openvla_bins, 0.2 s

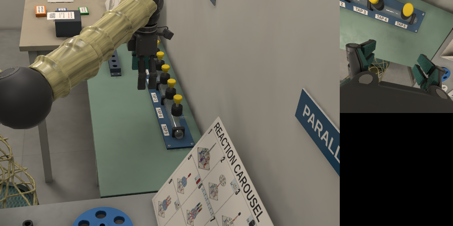R -77 -105 1302, -7 81 58, 21 58 -79, 100. Camera 881, 7 -81 -58

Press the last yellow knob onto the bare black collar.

done
